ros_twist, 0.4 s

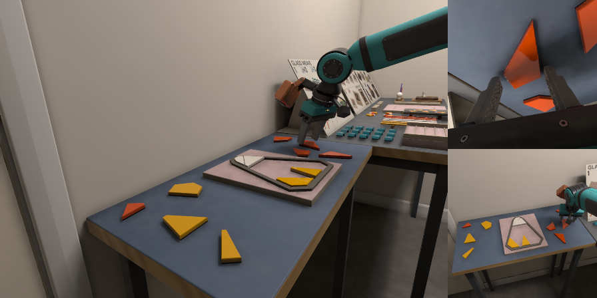R 683 160 24, 35 -3 -94, 8 100 0, 56. Camera 229 828 229, 77 -57 -29, -61 -79 -4

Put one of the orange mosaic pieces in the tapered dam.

twist: {linear: {x: 0.001, y: -0.001, z: -0.004}, angular: {x: 0.00, y: 0.00, z: 0.00}}
gripper: {position: 0.056}
